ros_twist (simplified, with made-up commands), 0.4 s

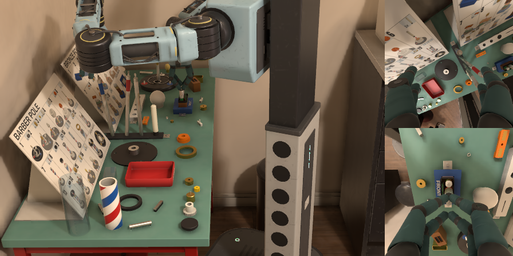R 385 -191 92, 0 0 -100, 91 41 0, 0, tips 19 -7 131, 19 8 132, -19 5 131, -19 -8 131. L 472 161 282, 0 0 -100, -10 -100 0, 112, tips 19 66 131, 19 -66 131, -19 -66 131, -19 66 131. Base. Camera -556 1457 906, 43 -77 -47, -89 -46 -5

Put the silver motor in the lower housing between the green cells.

right_twist: {linear: {x: 0.001, y: 0.001, z: -0.041}, angular: {x: 0.00, y: 0.00, z: 0.00}}
right_gripper: {position: 0.000}
right_thumb: {thumb_x: 0.000, thumb_y: 0.000, thumb_z: 0.000}
right_index: {index_x: 0.000, index_y: 0.000, index_z: 0.000}
right_middle: {middle_x: 0.000, middle_y: 0.000, middle_z: 0.000}
right_ring: {ring_x: 0.000, ring_y: 0.000, ring_z: 0.000}
left_twist: {linear: {x: 0.000, y: 0.000, z: 0.000}, angular: {x: 0.00, y: 0.00, z: 0.00}}
left_gripper: {position: 0.112}
left_thumb: {thumb_x: 0.000, thumb_y: 0.000, thumb_z: 0.000}
left_index: {index_x: 0.000, index_y: 0.000, index_z: 0.000}
left_middle: {middle_x: 0.000, middle_y: 0.000, middle_z: 0.000}
left_ring: {ring_x: 0.000, ring_y: 0.000, ring_z: 0.000}
cmd_vel: {linear: {x: 0.000, y: 0.000}, angular: {z: 0.000}}
